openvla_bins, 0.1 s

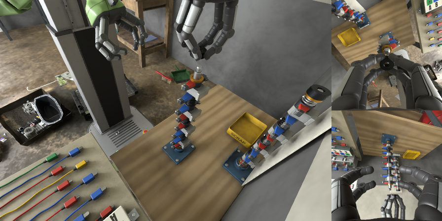R -92 -159 415, 51 80 32, 58 -59 56, 50, tips 18 -33 133, 18 33 132, -18 33 132, -18 -33 132. L 71 -129 322, -6 65 75, -96 18 -23, 6, tips 19 11 145, 18 -11 145, -18 -12 145, -18 12 145. Base. Camera 1285, 5 -66 -75

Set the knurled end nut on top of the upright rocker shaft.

128 128 128 128 128 128 103 128 128 128 128 128 128 128 128 128 128 128 128 129 134 127 128 128 128 0 128 128 128 128 128 128 128 128 128 128 128 128 128 128 128
